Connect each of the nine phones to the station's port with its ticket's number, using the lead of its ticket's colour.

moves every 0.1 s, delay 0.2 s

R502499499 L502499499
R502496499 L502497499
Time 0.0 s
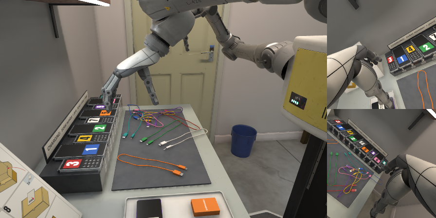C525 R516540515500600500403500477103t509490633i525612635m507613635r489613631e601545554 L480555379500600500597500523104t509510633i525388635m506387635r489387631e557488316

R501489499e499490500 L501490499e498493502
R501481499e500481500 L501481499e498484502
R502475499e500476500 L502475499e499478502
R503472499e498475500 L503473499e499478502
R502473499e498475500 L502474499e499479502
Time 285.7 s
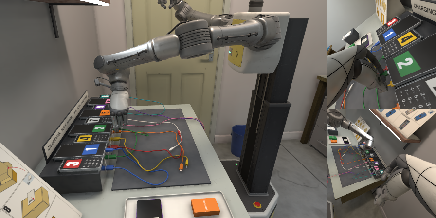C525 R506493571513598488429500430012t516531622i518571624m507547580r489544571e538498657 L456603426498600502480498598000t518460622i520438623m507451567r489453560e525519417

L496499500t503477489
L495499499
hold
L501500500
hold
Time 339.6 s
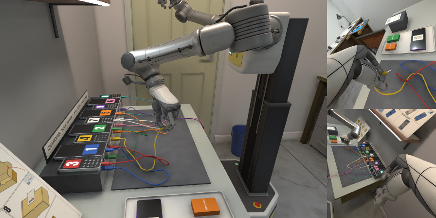C525 R506492571513598488429500430012t516531622i518571624m507547580r489544571e538498657 L499588403499600496433502575000t518458621i519439623m507451568r489453560e553509390

L452515513501527502500t501478490
L459526511501526502500t501478490
L468534507501521502500t501478490
L476532504500514502500t501478489
L481522501500506502500t501478489
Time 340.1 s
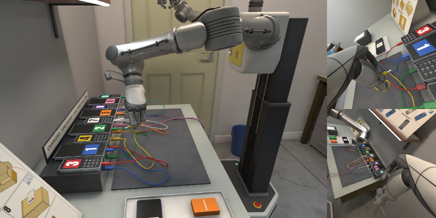C525 R506493571513598488429500430012t516531622i518571624m507547580r489544571e538498657 L472593409497600499476501597000t518458622i519439623m507451568r489453560e540511400

L486511499t501478489
Lt501478490
L500501501t501478490
Lt501478490
Lt501478490
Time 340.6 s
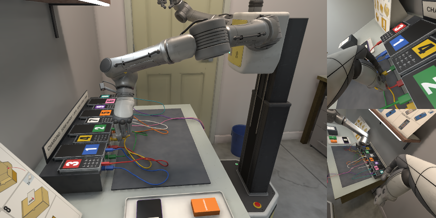C525 R506493571513598488429500430012t516531622i518571624m507547580r489544571e538498657 L462603410496600499488500599000t518458621i519439623m507451568r489453560e535517405

Lt501478490
L499499499t501478489
L498499498500501501500t501478489
L497500499t501478489
L497500499t501478490i504521488
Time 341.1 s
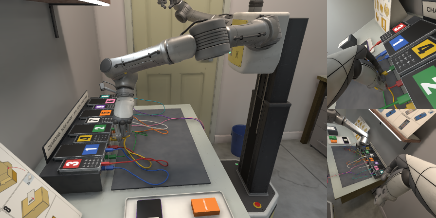C525 R506493571513598488429500430012t516531622i518571624m507547580r489544571e538498657 L462603409495600499488500599000t518458621i519439623m507451568r489453560e535517405

L497499499t501478490
L498498500t501478490
L498499500t501478489i504521487
L498499500t501478489
L498499500t501478489
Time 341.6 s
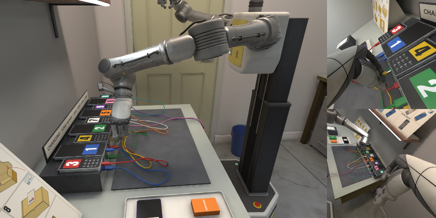C525 R506493571513598488429500430012t516531622i518571624m507547580r489544571e538498657 L460603409495600500489500599000t518458622i520439623m507451568r489453560e534518405

L498499501t501478489
L497499500t501478489
L496499500t501478489
L496499500t501478489
L495499500t501478489
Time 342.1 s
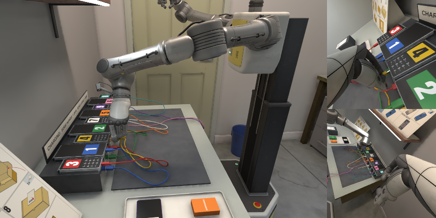C525 R506493571513598488429500430012t516531622i518571624m507547580r489544571e538498657 L458603409495600499489500599000t518458621i519439623m507451568r489453560e533518407

L494499500t501478490
L494499500t501478490
L501499500t501478490
Lt501478489
Lt501478489
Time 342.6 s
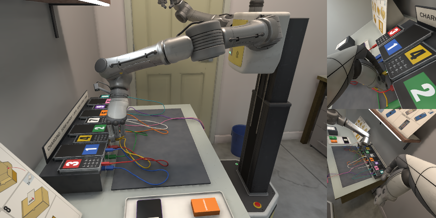C525 R507492571512598488429500430012t516531622i518571624m507547580r489544571e538498657 L457603409495600499489500599000t518458621i519439623m507451568r489453560e532519408

Lt501478489
Lt501478490
Lt501478490
Lt501478489
L499499501t501478489
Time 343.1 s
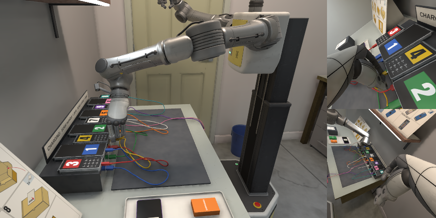C525 R506493571513598488429500430012t516531622i518571624m507547580r489544571e538498657 L457603409495600499489500599000t518458621i519439623m507451568r489453560e532519407

L498499501t501478489
L496499500t501478490
L495499500t501478490
L494499500t501478490
L493500500t501478489
Lt501478489
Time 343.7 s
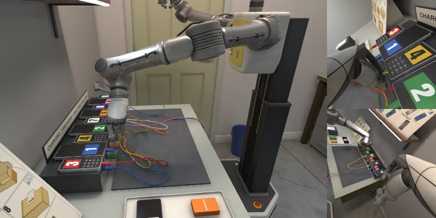C525 R507492571512598488429500430012t516531622i518571624m507547580r489544571e538498657 L456603408495600499489500599000t518458621i519439623m507451568r489453560e532519408

Lt502478490
Lt502478490
Lt502478490
Lt502482492i504518490
L499499500t500493498i501507497
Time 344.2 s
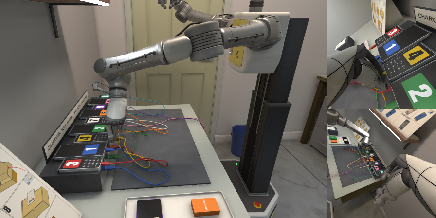C525 R507493571513598488429500430012t516531622i518571624m507547580r489544571e538498657 L455603408495600499489500599000t518458622i519439623m507451568r489453560e531519409

L501499501t500501500i500501500
Li500499500
hold
Lt500501499i500500499
Lt500502500i500499499
Lt499506500i500496499m500501503r500501503
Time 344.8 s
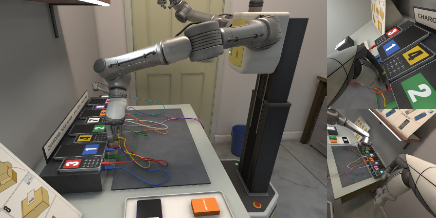C525 R506493571513598488429500430012t516531622i518571624m507547580r489544571e538498657 L455603409495600500489500599000t518460622i519437624m507451568r489453560e531519408

Li499496500m500502507r500501505
L502498500m500502508r500501506
Lm499500507r500501506
Lm499499505r500501505
L502499500i500501500m500500502r500502504
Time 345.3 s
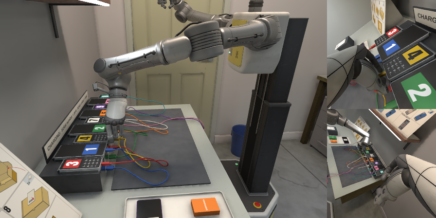C525 R506493571513598488429500430012t516531622i518571624m507547580r489544571e538498657 L455603409495600500489500599006t517465622i518432623m507454574r489454565e531519408

Lt500500501i500501500m500500502
Lm500500502r500501502
L504494500
L510483501
L520475505
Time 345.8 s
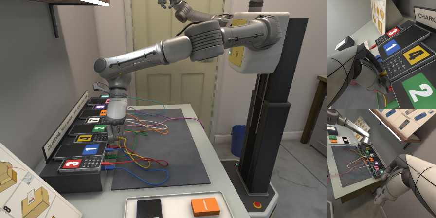C525 R506493571513598488429500430012t516531622i518571624m507547580r489544571e538498657 L456603409495600499489500599007t517466622i518432624m507453579r489457571e532519408

L534473512
L542478523
L546488534500500499500
L537496534500500498500
L520499519
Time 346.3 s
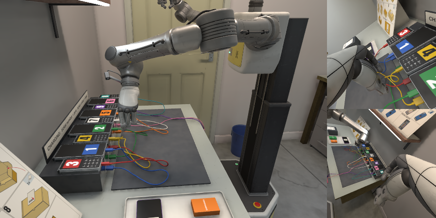C525 R506493571513598488429500430012t516531622i518571624m507547580r489544571e538498657 L468593414494600499489500599007t517466623i518432624m507453580r489457572e539510401

L505500506
hold
hold
hold
L520499519t500498500i500501500
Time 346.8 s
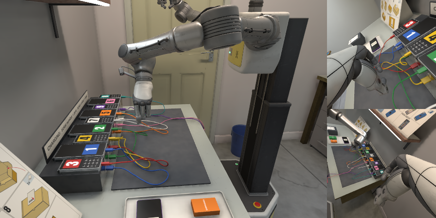C525 R506493571513598488429500430012t516531622i518571624m507547580r489544571e538498657 L478592423495600499489500599007t517466623i518432624m507453580r489457572e540509400

L539499538499499499500t500497499i500502499
L547499546t501494498i501506498m500500499r500500498
L546499546t500499500i500501500m500500501r500500499e486496514
L546499545500500498500t500497499i500502499m500499500e481485521
L546499545t500503501i500499501m500499501r500500501e476481529
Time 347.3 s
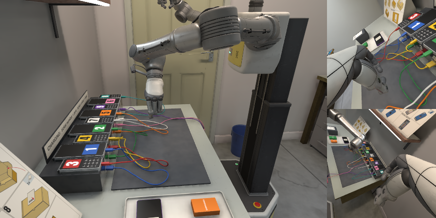C525 R506493571513598488429500430012t516531622i518571624m507547580r489544571e538498657 L490592435496600498489501599003t518462622i518434623m507453580r489457571e539510400

L546499545499500498500e473482533
L547499544e472489538
L547500545500500498500e471491543
L547501544500500497500e472502544
L545505544e471505552
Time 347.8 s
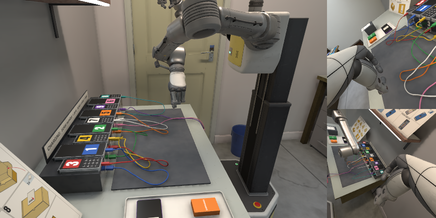C525 R506493571513598488429500430012t516531622i518571624m507547580r489544571e538498657 L514592459496600497489503599004t517464622i519434624m507453580r489457571e527502415

L543515541500499498500e473515557
L536531534500499498500e477529550
L528545525
L517550513500500498500
L508547503
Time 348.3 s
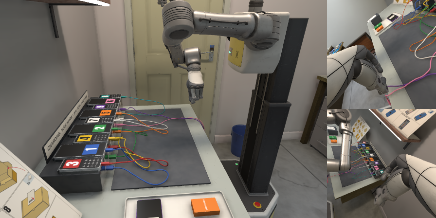C525 R506493571513598488429500430012t516531622i518571624m507547580r489544571e538498657 L536599481499600496489504599004t517464622i519434624m507453580r489457571e513508442

L503536498
L502523498
L501511499
hold
hold
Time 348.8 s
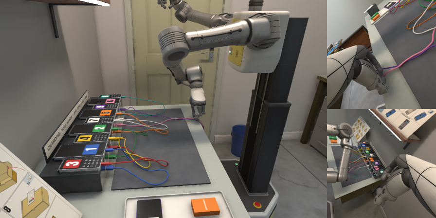C525 R506493571513598488429500430012t516531622i518571624m507547580r489544571e538498657 L540620484501600495489505599004t517464622i519434624m507453580r489457571e511527450

hold
hold
hold
L500500499
hold
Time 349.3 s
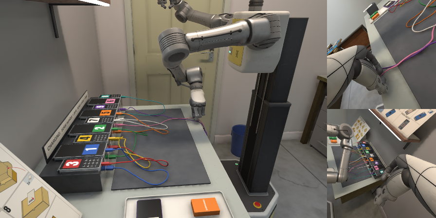C525 R506493571513598488429500430012t516531622i518571624m507547580r489544571e538498658 L540621484501600496489505599004t517464622i519434624m507453580r489457571e511527450

hold
hold
L501500499t500498500i500502500
L501501499t501495500i500505500
hold
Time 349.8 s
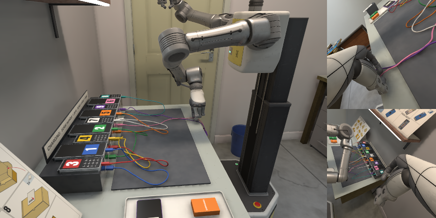C525 R506493571513598488429500430012t516531622i518571624m507547580r489544571e538498658 L540621484501600496489505599004t517464622i519434624m507453580r489457571e511527450

Lt501495500i501505500
Lt501495500i501505500
L501499499t501495500i501505500
L500495499t501495500i500505499
L499491499t501494500i500506499
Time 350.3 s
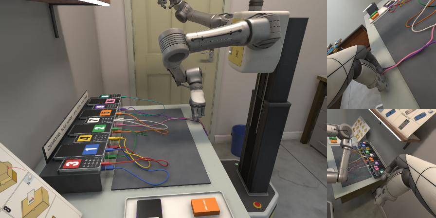C525 R506493571513598488429500430012t516531622i518571624m507547580r489544571e538498658 L540622484501600496489505599000t518458623i519440624m507453580r489457571e511527450

L498488499t501494498i501507497
L498486499t502484493i503516491m500500497r500500497
L499490499t503475486i505524483
Lt504473485i505526482m500500496r500500497
Lt504474485m500500497r500500497
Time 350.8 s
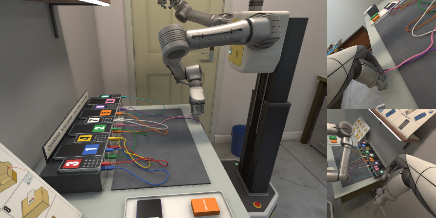C525 R506493571513598488429500430012t516531622i518571624m507547580r489544571e538498658 L539617483501600496489504599000t518457624i520441625m507453580r489457571e511524448

Lt503474487m500500497r500500497
Lt503474487m500500497r500500497
Lt503474487m500500497r500499497
Lt503474487m500500497r500499497
Lt503474487m500500497r500499497
